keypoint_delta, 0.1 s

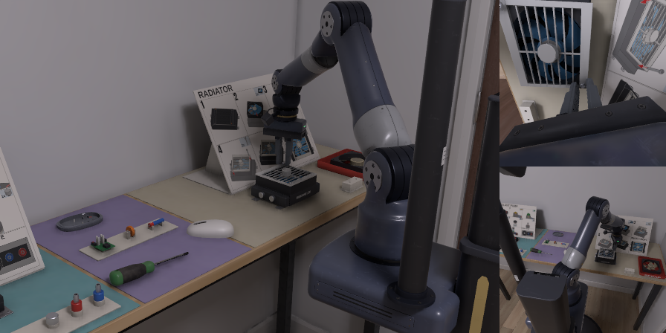R 114 614 1754, 0 100 -1, -93 1 36, 16. Base. Camera 692, 1 34 94, 100 -3 0

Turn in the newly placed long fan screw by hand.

R500500499502499518498499484 B500500500
